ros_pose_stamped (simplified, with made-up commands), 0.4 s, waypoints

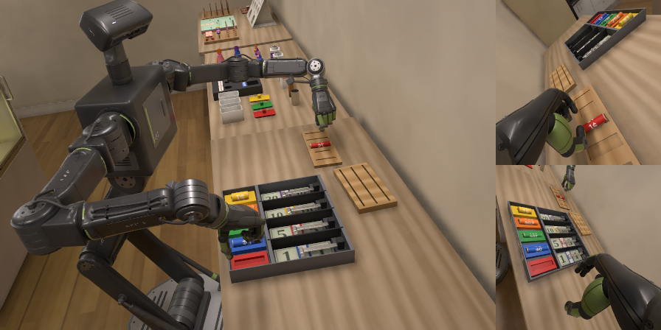R 403 -406 192, 1 0 -100, 63 78 0, 59, tips 15 10 124, 24 84 125, 7 84 126, -10 40 66, -21 39 59. L 568 326 83, -1 0 -100, -23 97 0, 15, tips 17 -26 106, 17 -68 108, 6 -44 74, -10 -40 66, -22 -39 59. Base. Camera 598 -1096 847, -19 83 -53, 98 14 -12
right_pose: {position: {x: 0.4026, y: -0.4063, z: 0.1923}, orientation: {x: 0.332, y: 0.943, z: -0.001, w: 0.003}}
right_gripper: {position: 0.0587}
right_thumb: {thumb_x: 0.0149, thumb_y: 0.0099, thumb_z: 0.1242}
right_index: {index_x: 0.0237, index_y: 0.0837, index_z: 0.1254}
right_middle: {middle_x: 0.0067, middle_y: 0.0835, middle_z: 0.1257}
right_ring: {ring_x: -0.0098, ring_y: 0.0404, ring_z: 0.0658}
right_little: {little_x: -0.0214, little_y: 0.0392, little_z: 0.0594}
left_pose: {position: {x: 0.5685, y: 0.3263, z: 0.0834}, orientation: {x: 0.116, y: -0.993, z: 0.001, w: 0.003}}
left_gripper: {position: 0.0146}
left_thumb: {thumb_x: 0.0169, thumb_y: -0.0261, thumb_z: 0.1063}
left_index: {index_x: 0.0172, index_y: -0.0677, index_z: 0.1076}
left_middle: {middle_x: 0.0063, middle_y: -0.0436, middle_z: 0.0740}
left_ring: {ring_x: -0.0097, ring_y: -0.0403, ring_z: 0.0663}
left_little: {little_x: -0.0216, little_y: -0.0391, little_z: 0.0591}
base: {forward: 0.0000, left: 0.0000, turn_left: 0.000}

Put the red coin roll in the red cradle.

right_pose: {position: {x: 0.4026, y: -0.4062, z: 0.1925}, orientation: {x: 0.332, y: 0.943, z: -0.001, w: 0.004}}
right_gripper: {position: 0.0583}
right_thumb: {thumb_x: 0.0149, thumb_y: 0.0101, thumb_z: 0.1242}
right_index: {index_x: 0.0237, index_y: 0.0835, index_z: 0.1254}
right_middle: {middle_x: 0.0067, middle_y: 0.0834, middle_z: 0.1256}
right_ring: {ring_x: -0.0098, ring_y: 0.0406, ring_z: 0.0656}
right_little: {little_x: -0.0211, little_y: 0.0393, little_z: 0.0591}
left_pose: {position: {x: 0.5693, y: 0.3216, z: 0.0104}, orientation: {x: 0.112, y: -0.994, z: 0.001, w: 0.003}}
left_gripper: {position: 0.0145}
left_thumb: {thumb_x: 0.0169, thumb_y: -0.0261, thumb_z: 0.1062}
left_index: {index_x: 0.0172, index_y: -0.0676, index_z: 0.1075}
left_middle: {middle_x: 0.0063, middle_y: -0.0437, middle_z: 0.0742}
left_ring: {ring_x: -0.0097, ring_y: -0.0407, ring_z: 0.0660}
left_little: {little_x: -0.0214, little_y: -0.0392, little_z: 0.0591}
base: {forward: 0.0002, left: -0.0001, turn_left: 0.000}
